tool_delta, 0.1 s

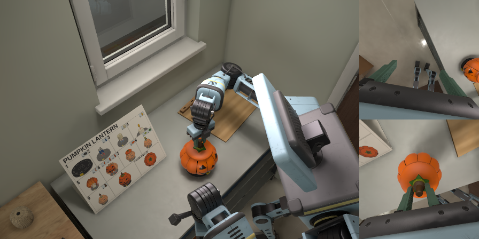R 81 1071 773, 0 100 -1, 82 1 57, 30. L 61 955 352, 0 100 0, -5 0 100, 110. Base. Camera 1262, 0 77 64, 100 1 0

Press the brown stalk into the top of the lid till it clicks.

R500501497 L500500500 B500500500
